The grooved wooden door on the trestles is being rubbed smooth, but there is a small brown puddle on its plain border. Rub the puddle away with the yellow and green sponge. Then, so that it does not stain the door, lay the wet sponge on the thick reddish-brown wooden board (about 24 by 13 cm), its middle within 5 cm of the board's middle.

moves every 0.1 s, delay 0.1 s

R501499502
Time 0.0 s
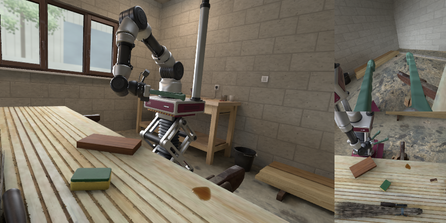C508 R517510443600507503503502400096e456425479

R498501495500500502500
R492503487500500505500
R485506477500500509500
R480509470500500512500
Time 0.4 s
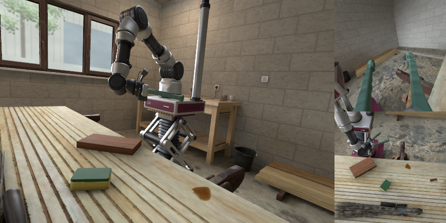C508 R514511439599512503503502400096e456424478

R481509470500504513500
R485507474500511512500
R487505479500516510500
R488504482501518509500
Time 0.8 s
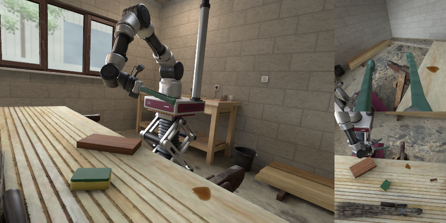C508 R507514426595530494493502400096e459422478

R489505482502518509500
R489505482502517509500
R489504483502517508500
R489504484503518508500
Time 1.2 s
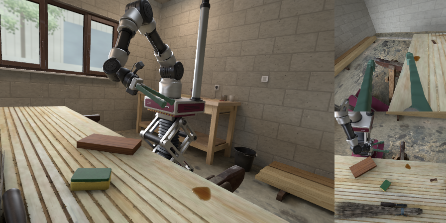C508 R502517417586542471467501406096e461415483

R490504485504518507500
R490503485504517507500
R490504485504517507500
R490504485504518506500
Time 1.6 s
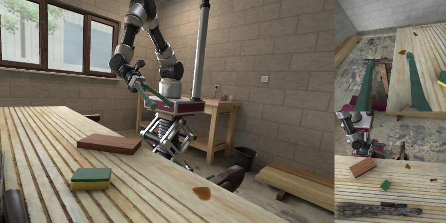C508 R497519410571553453444502417096e465408486

R491503486504518506500e510499494
R491503486505517505500
R491503486505517505500
R490504487505518504500
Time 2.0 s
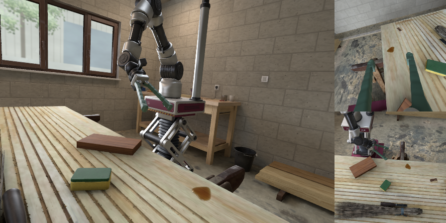C508 R492521403552561441424501435096e472404487

R491503487505518504500
R491503487505518504500
R491504487505518503500
R491504488505519502500
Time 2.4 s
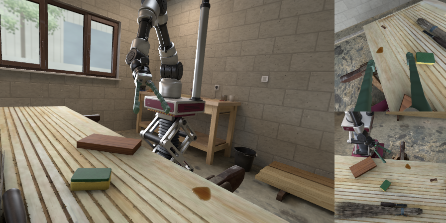C508 R488523397532569435410501457096e478401487

R492504488505519502500
R492504488505518502500
R492504488504518502500
R491504487503519501500
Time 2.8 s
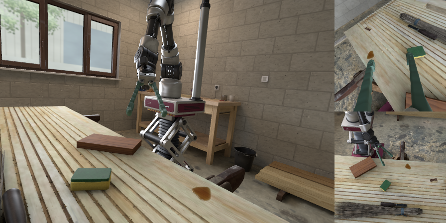C508 R483524390512574434401501484096e488400484

R492505488502519501500
R491505488500519501500e528519477
R491506488500519501500e532523476
R491506488500519501500e532526476
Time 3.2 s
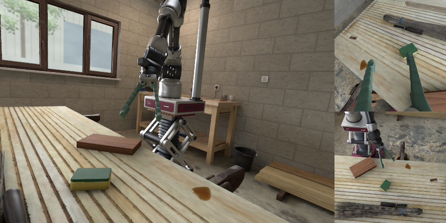C508 R479526384493575435401501512096e503403479

R490506488500519501500e529528476
R489507488500519501500e525530476
R490508489500519501500e519532477
R490509489500520501500
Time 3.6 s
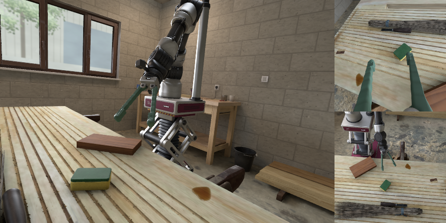C508 R474529378475576440408501539096e521411473

R489510489500520501500
R489511490500519501500
R489512491500518501500e488532479
R489512491500519501500e479531479
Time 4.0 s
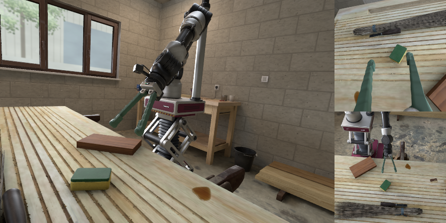C508 R469534373459576450423501564096e530422467

R488512491500519501500e473533478
R489514491500519500500e470536478
R489517493500519500500e466539479
R490518495500518501500e464542480
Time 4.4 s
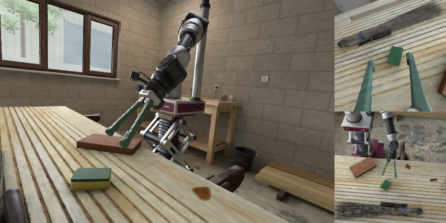C508 R464540368446576464445500583096e526432461

R491518497499516501500e466543482
R492517498499514500500e471543486
R496511500500509500500e476536489
R499504502
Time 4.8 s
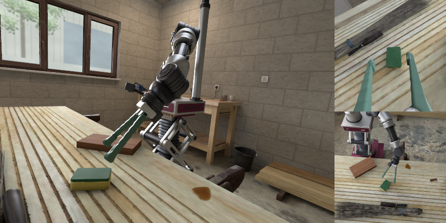C508 R460548366438576478466500594096e517445454

hold
hold
hold
hold
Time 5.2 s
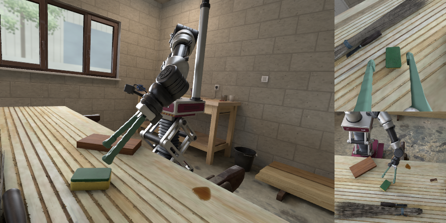C508 R460548366438575478467500594096e516447454

R502499502
R503499503
hold
R502498502
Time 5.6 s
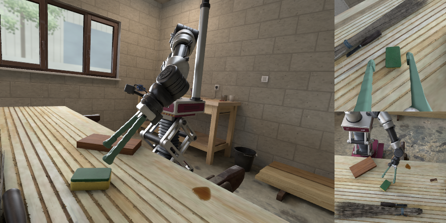C508 R460548366438575478467500594096e516447454

hold
hold
R496508501
R491518501
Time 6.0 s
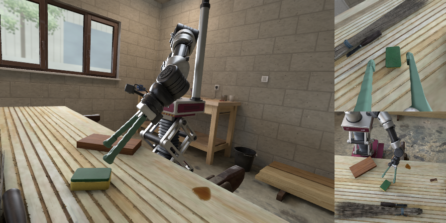C508 R460548366438575478466500594096e516447454

R487526501499501500500
R485526501
R486524501
R489521501
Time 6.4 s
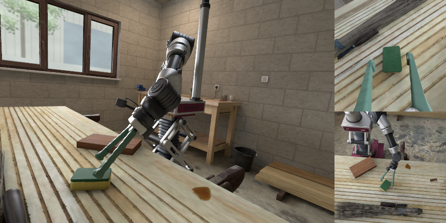C508 R454559365438575479468500595096e512455451

R492516501
R495511502
R498505502
hold
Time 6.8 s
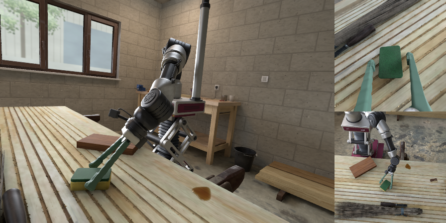C508 R450566365438575479468500595096e509463450

hold
hold
R501499503500500500460
R501499503500500500460
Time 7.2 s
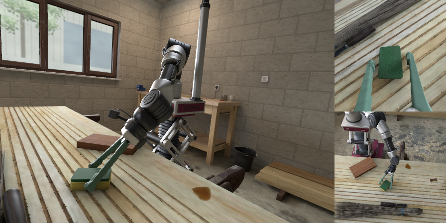C508 R450566365438575478467500595096e509463450

R501499502500500501460
R502498502500500501475
hold
hold
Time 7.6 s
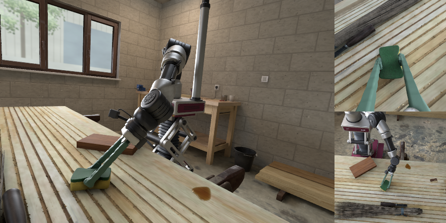C508 R450566365437575479468500595048e509463450

R502495502
R502486501
R507476501
R515470502
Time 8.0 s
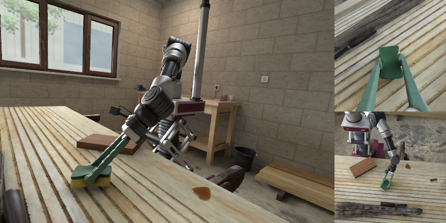C508 R450562365438575478468500595048e509461450

R528472501500497500500
R541481500500493500500e515491502
R550490500500490500500e520494502
R554496499501488501500e520498503
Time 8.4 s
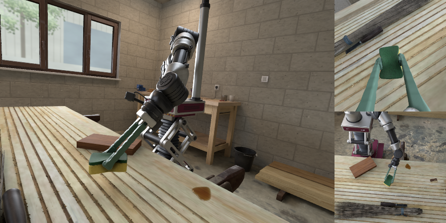C508 R464552365440575474461501592048e516450453

R555499499501486501500e521501502
R555500499500485500500
R555499499500485500500
R555499500500485500500
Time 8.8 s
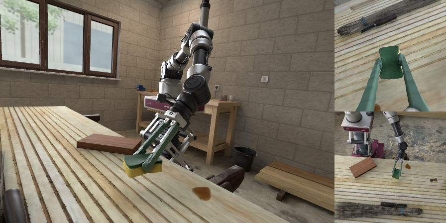C508 R487552365446575462442500582048e531444457

R554500500500484500500
R553499499500485500500
R553501499500486500500
R549504500500487500500
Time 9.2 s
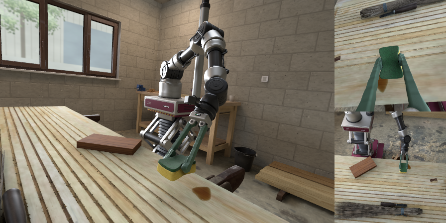C508 R510552365456575451425500567048e543441463

R543511500500489500500
R531519501500493500500
R520523501500496500500
R510523501
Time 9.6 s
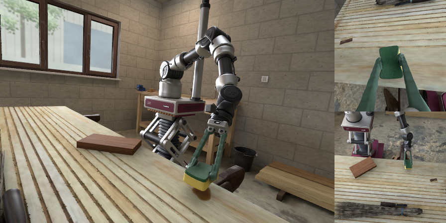C508 R527558365463575445417500556048e552444465

R505519502
R502514502
R501508502e491514492
Re490509493
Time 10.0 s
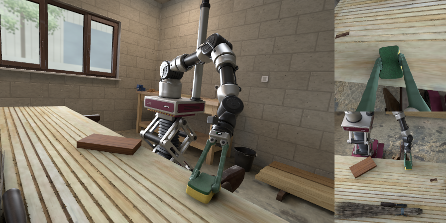C508 R528566365463575445417500555048e554452464

R501501502
hold
hold
R495502508
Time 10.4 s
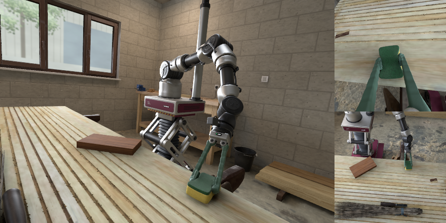C508 R529566365464575445416500555048e555452465

R489504515
R487503518
R488502517
R497502509
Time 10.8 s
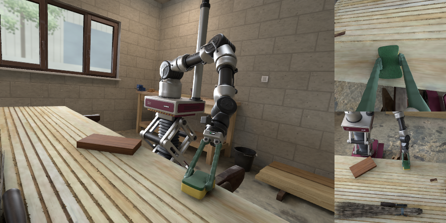C508 R524567370464575444416500555048e559452467

R508502499
R515502490
R520501483
R521501480
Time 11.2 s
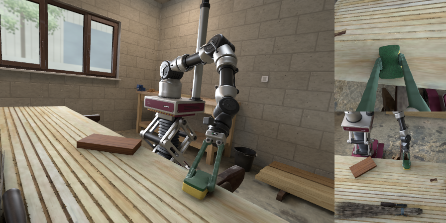C508 R527567368463575445417500555048e558452467

R519501479
R514500481
R508500486
R500501495
